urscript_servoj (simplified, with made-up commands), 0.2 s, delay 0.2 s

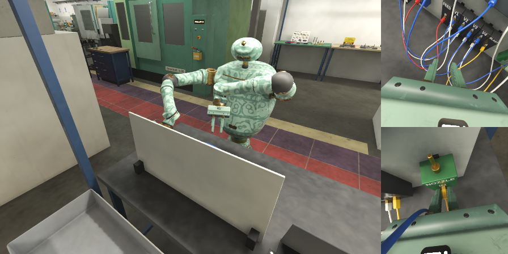R joints 104 28 -114 80 -134 58 -126, 689 -177 90, 63 0 -78, 0 -100 0, 15. L joints 124 11 -108 113 -142 113 -91, 480 55 203, 59 28 -76, 43 -90 0, 31. Torso joints 306. Base. Camera 1186 428 701, -68 -52 -52, -60 80 -1
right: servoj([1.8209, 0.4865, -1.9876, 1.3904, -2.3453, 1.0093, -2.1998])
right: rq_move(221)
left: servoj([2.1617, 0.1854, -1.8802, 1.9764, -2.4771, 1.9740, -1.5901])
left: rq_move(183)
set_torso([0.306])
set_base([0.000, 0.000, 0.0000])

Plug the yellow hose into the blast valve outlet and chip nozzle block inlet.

right: servoj([1.8273, 0.5055, -1.9933, 1.4393, -2.4050, 1.0136, -2.1451])
right: rq_move(255)
left: servoj([2.1623, 0.1861, -1.8799, 1.9782, -2.4772, 1.9745, -1.5894])
set_base([0.001, 0.000, 0.0013])
